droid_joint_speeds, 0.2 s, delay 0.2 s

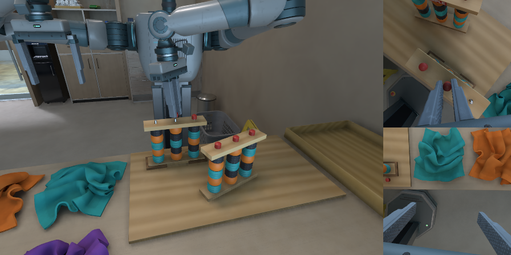R joints 104 68 -77 126 -70 107 -118, 434 -358 312, 0 0 -100, 0 -100 0, 128. L joints 107 14 -98 114 -81 86 -28, 488 2 213, 8 11 -99, 80 -60 0, 17. Torso joints 692. Base. Camera 1102 -14 495, -87 10 -48, 11 99 2

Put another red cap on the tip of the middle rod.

[0.00, 0.00, 0.00, 0.00, 0.00, 0.00, 0.00, 0.00, -0.05, -0.01, -0.03, 0.01, -0.06, -0.02, 0.02, 1.00, 0.000, 0.000, 0.000, 0.00]
